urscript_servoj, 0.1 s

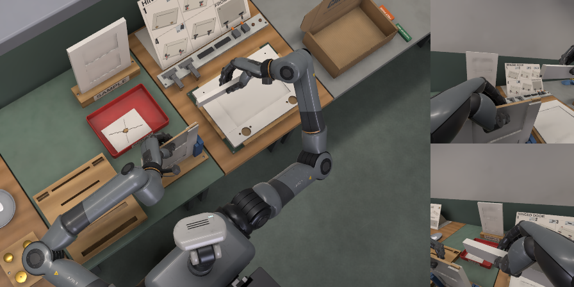R joints -17 68 60 98 -72 92 -164, 382 -440 360, 10 61 -78, 99 -12 4, 9, tips 17 32 124, 24 58 124, 6 56 123, -13 56 120. L joints 75 33 -51 121 -135 69 -76, 389 -209 269, -3 -71 -70, -98 18 -14, 5, tips 17 -34 123, 24 -57 125, 6 -55 124, -13 -53 120. Torso joints 564. Base. Camera -44 216 1929, 19 -30 -94, -70 -71 8
servoj([-0.2932, 1.1872, 1.0463, 1.7060, -1.2597, 1.6119, -2.8576]) # right
rq_move(232) # right
set_thumb([0.017, 0.032, 0.124]) # right
set_index([0.024, 0.058, 0.124]) # right
set_middle([0.006, 0.056, 0.123]) # right
set_ring([-0.013, 0.056, 0.120]) # right
servoj([1.3127, 0.5684, -0.8985, 2.1118, -2.3615, 1.1971, -1.3283]) # left
rq_move(242) # left
set_thumb([0.017, -0.034, 0.123]) # left
set_index([0.024, -0.057, 0.125]) # left
set_middle([0.006, -0.055, 0.124]) # left
set_ring([-0.013, -0.053, 0.120]) # left
set_torso([0.564])
set_base([0.000, 0.000, 0.0000])

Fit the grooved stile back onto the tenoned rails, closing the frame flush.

rq_move(255) # right
set_thumb([0.021, 0.067, 0.108]) # right
set_index([0.023, 0.038, 0.114]) # right
set_middle([0.006, 0.042, 0.115]) # right
set_ring([-0.013, 0.053, 0.119]) # right
servoj([1.3229, 0.5745, -0.8836, 2.1118, -2.3406, 1.2047, -1.3341]) # left
rq_move(210) # left
set_thumb([0.017, -0.026, 0.122]) # left
set_index([0.025, -0.067, 0.124]) # left
set_middle([0.006, -0.065, 0.124]) # left
set_ring([-0.014, -0.061, 0.120]) # left
set_base([0.000, 0.000, 0.0001])
